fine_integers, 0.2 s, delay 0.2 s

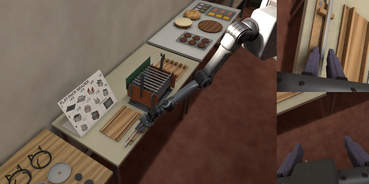R 361 -129 288, 37 13 -92, 34 -94 0, 94. L 157 805 26, 17 59 -79, 75 44 49, 20. Base. Camera -776 1264 1389, 65 -32 -69, -44 -90 0
36085,-12932,28844,-29681,-5230,-6079,9400,15691,80535,2598,-12856,-25635,-9652,2031,0,0,0

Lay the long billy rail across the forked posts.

36087,-12938,28850,-29682,-5230,-6080,9400,15638,80547,2579,-12759,-25665,-9640,31,6,-9,1
